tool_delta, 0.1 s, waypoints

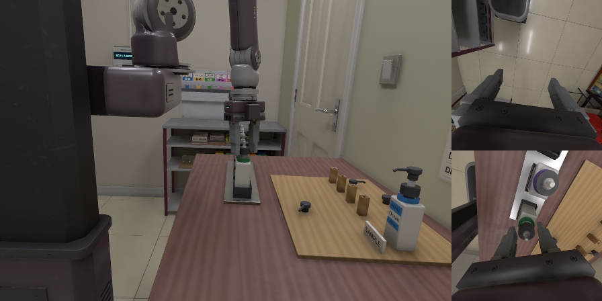R 55 176 700, 4 100 -7, 88 0 47, 43. L -568 38 991, 0 100 0, -100 0 -1, 94. Base. Camera 310, 1 25 97, 100 -4 0

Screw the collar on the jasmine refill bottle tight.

R499501499498504420500 L500500500500500500500 B500500500
